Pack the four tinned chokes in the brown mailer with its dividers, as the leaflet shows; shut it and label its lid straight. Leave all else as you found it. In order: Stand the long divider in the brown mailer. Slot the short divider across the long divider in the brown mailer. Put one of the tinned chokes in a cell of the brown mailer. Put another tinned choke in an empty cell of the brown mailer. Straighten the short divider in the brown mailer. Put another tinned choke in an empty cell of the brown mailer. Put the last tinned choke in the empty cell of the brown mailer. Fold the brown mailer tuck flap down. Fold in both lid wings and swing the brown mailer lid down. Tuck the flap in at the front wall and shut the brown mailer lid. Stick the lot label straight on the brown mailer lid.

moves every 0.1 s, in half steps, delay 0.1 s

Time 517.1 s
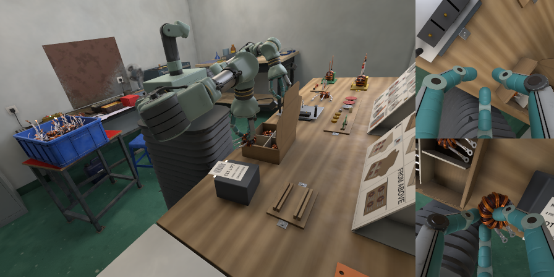C527 R522585409501599516434513426016t500485645i516509646m487508646e471537352 L581581494515593467554465424025t500520647i518490646m482490647e558533581

R529510569506450487500t502510495
R531512572506448487500t502510495
R530512574505448485500t502510495
R532512574505450485500t502510495
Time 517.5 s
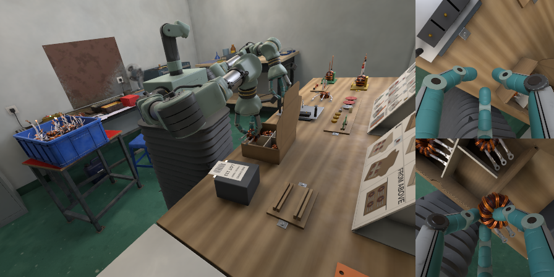C527 R528587422503598520461520410016t500485645i516510646m487508646e480539357 L581581494515593467554465424025t500520647i518490646m482490647e558533581

R532512574505450485500t502510495
R532512574505452485500t502510495m516497492
R531512572505454485500t502510495i478488486
R522508552503466489500t502510495
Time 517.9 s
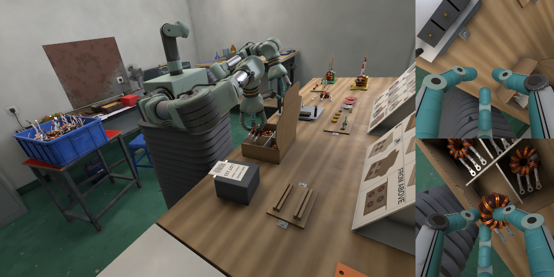C527 R533589432505597523484523404017t500485645i516510646m487508646e489541363 L581581494515593467554465424025t500520647i518490646m482490647e558533581

Rt502510495
Rt502510495
R498498501t502510495
Rt502510495
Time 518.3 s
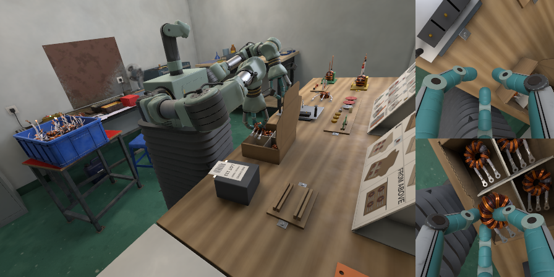C527 R535590436505597524493525403017t500485645i516510646m487508646e491541365 L581581494515593467554465424025t500520647i518490646m482490647e558533581

Rt502509495
Rt502509495
Rt502509495
Rt502510495
R497496497t502510495
Rt502509495i477488485
Rt502509495
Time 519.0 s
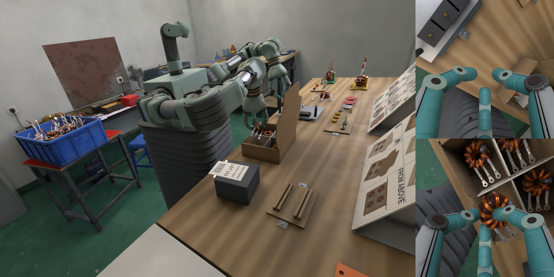C527 R535590436505597524493525403017t500485645i516509646m487508646e491541365 L581581494515593467554465424025t500520647i518490646m482490647e558533581

Rt502509495
R496498499t502509495
Rt502509495
Rt502509496
R497506497502500501500t502509496m516498492
R498524493505500504500t502509496
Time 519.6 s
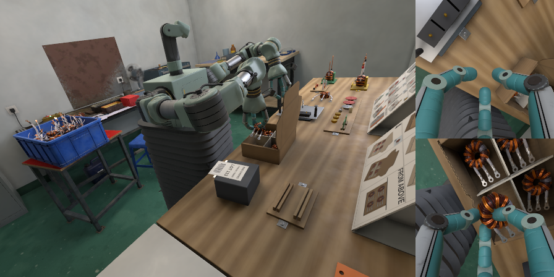C527 R535591436505597524493525403017t500485645i516509646m487508646e491542364 L581581494515593467554465424025t500520647i518490646m482490647e558533581

R497542491507498506500t502509496
R498552493t502509496
R497556495503500503500t502509496
R498556499t502509496
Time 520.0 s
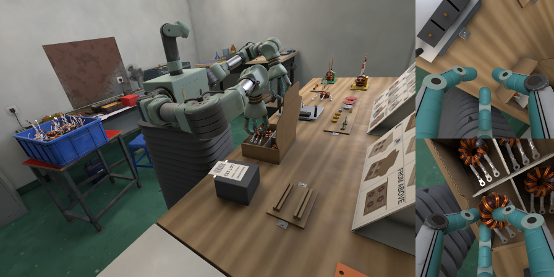C527 R535598435502596527493527404017t500485645i516509646m487508646e491547363 L581581494515593467554465424025t500520647i518490646m482490647e558533581

R496554501t502509496
R498552501t502509496
R496542501t502509496
Rt502509496
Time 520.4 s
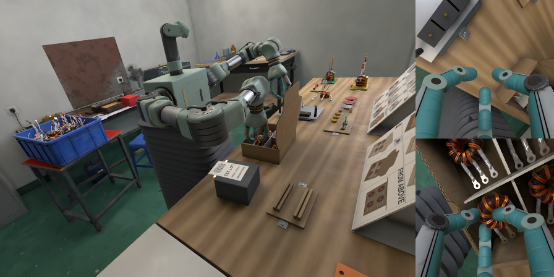C527 R535607435502596527493527404017t500485645i516510646m487508646e491553363 L581581494515593467554465424025t500520647i518490646m482490647e558533581

Rt502509496
Rt502509496
Rt502509496
Rt502509496
Rt502509496
Rt500493500i499500500m496502499
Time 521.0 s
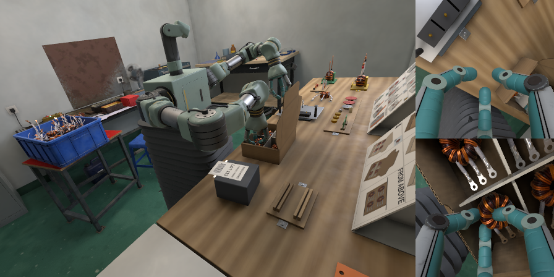C527 R534609435502596527493527404017t500485646i516510646m487508646e491554363 L581581494515593467554465424025t500520647i518490646m482490647e558533581

Rt500494499
Rm496503499
Rt500497500m496504500
R498500499t500500501i501500500m497502501
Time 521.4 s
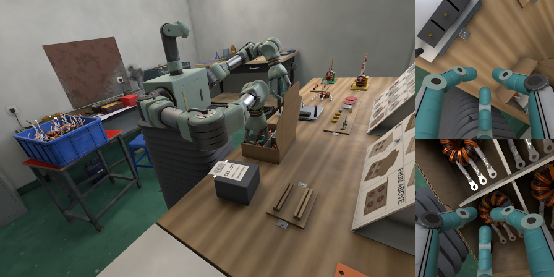C527 R534608435502596527493527404025t500479645i515510646m482512645e490554363 L581581494515593467554465424025t500520647i518490646m482490647e558533581

Rm499500501
Rt500501501m501499501
Rm501498501
hold
hold
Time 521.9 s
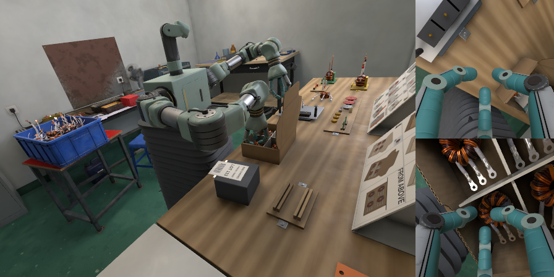C527 R534609435502596527493527404024t500480646i515509645m481510646e491554363 L581581494515593467554465424025t500520647i518490646m482490647e558533581

hold
R498470499
R499444498499498502500
R499418498
R497414497501500502500
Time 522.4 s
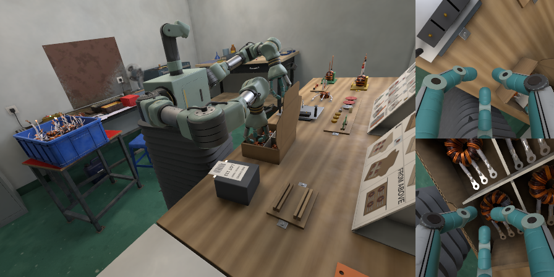C527 R535601435502596527493527404024t500480646i516509645m481510646e491550363 L581581494515593467554465424025t500520647i518490646m482490647e558533581

R495426496500512500500
R494442492501526498500
R491460483499540498500
R487470473501548498500
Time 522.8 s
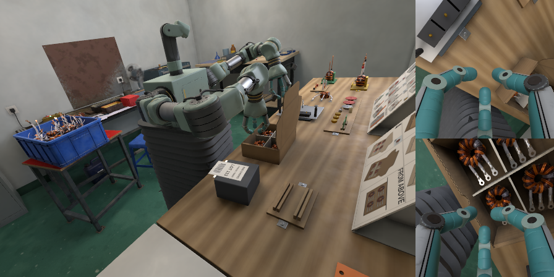C527 R534592433506596526480527406024t500480646i516509645m481510646e489544362 L581581494515593467554465424025t500520647i518490646m482490647e558533581

R484476462501552496500t500499500e462504472
R481480453503554497500
R479482446503554497500
R477482439503554497500
